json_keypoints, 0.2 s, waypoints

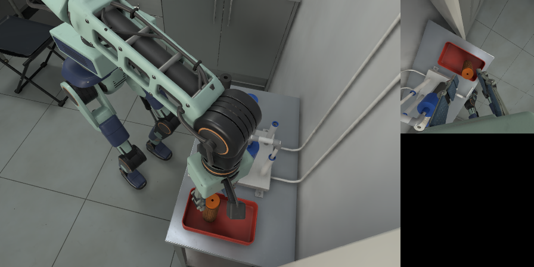R 613 -209 170, 0 0 -100, -38 -92 0, 54. Base. Camera 691 -380 709, -31 44 -84, 79 61 2
{"arm": {"points": [612.9, -209.5, 289.7, 627.1, -175.1, 169.9, 599.0, -243.1, 169.6]}, "base": [0.0, 0.0, 0.000]}

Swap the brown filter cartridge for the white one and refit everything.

{"arm": {"points": [612.3, -209.2, 287.4, 627.3, -174.7, 167.6, 599.2, -242.6, 167.1]}, "base": [-0.6, 0.2, 0.000]}
